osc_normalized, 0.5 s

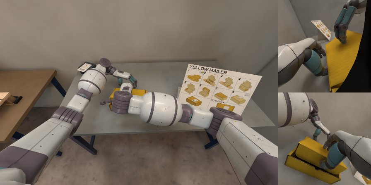R 604 109 932, 28 -1 -96, 96 -5 28, 57, tips 21 19 153, 30 95 155, 6 96 155. L 737 115 865, -30 -33 -90, -12 94 -31, 55, tips 19 -20 153, 30 -96 155, 6 -96 154. Base. Head 3 49. Camera 158 4 1497, 65 4 -76, 6 -100 0

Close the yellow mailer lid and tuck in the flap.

[-0.016, 0.002, -0.136, 0.015, 0.463, 0.003, 0.10, 0.004, -0.009, 0.001, 0.000, 0.018, 0.000, 0.002, 0.011, 0.002, 0.000, 0.000, 0.000, 0.000, 0.000, 0.000, 0.09, 0.015, -0.004, 0.001, 0.000, 0.000, 0.000, 0.000, 0.000, 0.000, 0.000, 0.000, 0.000, 0.000, 0.000]
